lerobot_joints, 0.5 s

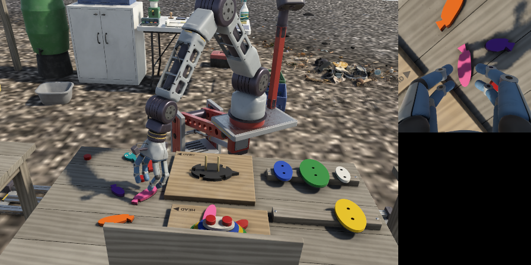R joints 65 35 106 0 22 94, 557 -561 51, 12 -27 -96, -93 -36 -2, 42, tips 18 -29 147, 18 28 147, -18 29 147, -18 -29 147. Torso joints 355. Camera 1434 -826 752, -77 40 -49, 45 89 2
{"j1.pos": 65.4, "j2.pos": 35.0, "j3.pos": 106.2, "j4.pos": 0.0, "j5.pos": 21.7, "j6.pos": 93.9, "grip.pos": 33, "thumb_x.pos": 18.4, "thumb_y.pos": -29.1, "thumb_z.pos": 146.8, "index_x.pos": 18.4, "index_y.pos": 28.5, "index_z.pos": 146.8, "middle_x.pos": -18.4, "middle_y.pos": 28.6, "middle_z.pos": 146.9, "ring_x.pos": -18.4, "ring_y.pos": -28.6, "ring_z.pos": 146.7, "t1.pos": 354.9}

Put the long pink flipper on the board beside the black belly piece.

{"j1.pos": 65.3, "j2.pos": 44.3, "j3.pos": 89.4, "j4.pos": 0.0, "j5.pos": 45.3, "j6.pos": 94.0, "grip.pos": 33, "thumb_x.pos": 18.4, "thumb_y.pos": -29.1, "thumb_z.pos": 146.8, "index_x.pos": 18.4, "index_y.pos": 28.9, "index_z.pos": 147.5, "middle_x.pos": -18.4, "middle_y.pos": 29.6, "middle_z.pos": 146.6, "ring_x.pos": -18.4, "ring_y.pos": -28.1, "ring_z.pos": 146.6, "t1.pos": 354.8}
